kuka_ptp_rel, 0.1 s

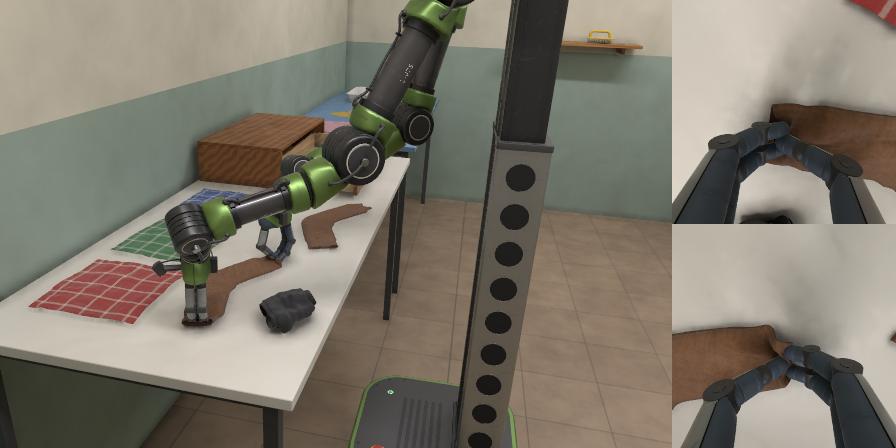R joints -40 9 72 12 -42 161, 455 114 16, 0 0 -100, -61 -79 0, 0, tips 0 -4 139, 12 8 143, -12 8 143. L joints 34 21 55 38 -89 70, 516 436 16, 1 1 -100, 33 -94 0, 0, tips 0 0 137, 12 -3 141, -12 -4 141. Torso joints 751. Base. Camera 30 1386 642, 19 -91 -37, -98 -22 3

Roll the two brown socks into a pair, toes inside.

R: PTP_REL {A1 -0.01, A2 0.18, A3 -0.23, A4 0.00, A5 0.05, A6 0.00}
L: PTP_REL {A1 -0.11, A2 -0.04, A3 -0.10, A4 0.02, A5 0.17, A6 0.00}
L: SET_middle({middle_x 0.0, middle_y 1.1, middle_z 0.9})
